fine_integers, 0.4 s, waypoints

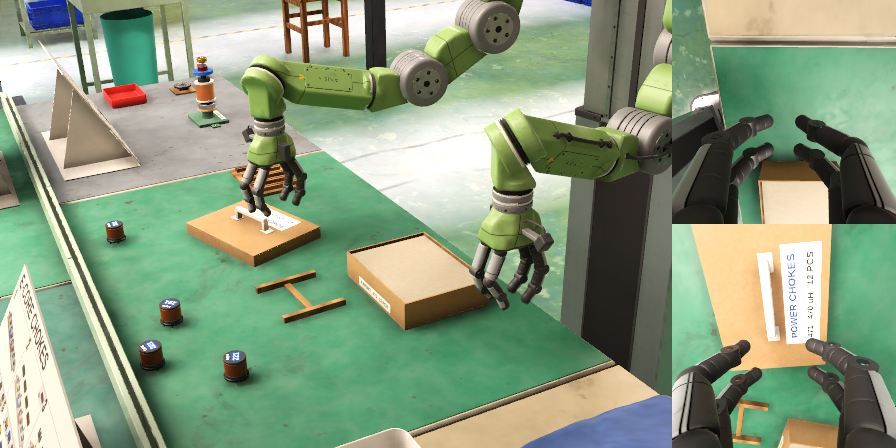R 555 -355 91, -1 -1 -100, -99 -11 1, 61, tips 18 -45 147, 18 32 147, -18 36 147, -18 -35 147. L 462 204 98, 0 0 -100, 98 -18 0, 24, tips 19 20 146, 18 -20 147, -18 -20 146, -18 20 146. Base. Camera 1313 1032 779, -49 -76 -43, -83 56 -5
55502,-35491,9077,23308,-20868,63,6122,1816,-4504,14722,1842,3217,14700,-1842,3607,14709,-1842,-3499,14693,46175,20386,9790,-24086,-20133,29,2376,1890,1972,14647,1842,-2004,14687,-1842,-1960,14640,-1842,1981,14619,0,0,0

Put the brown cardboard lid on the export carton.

57901,-41397,9118,23854,-20428,36,3588,1817,-2660,14724,1842,2322,14700,-1842,2452,14709,-1842,-2356,14698,46188,20372,9782,-24081,-20127,28,2349,1888,1973,14652,1842,-1936,14718,-1842,-1935,14572,-1842,1993,14614,-2,4,3
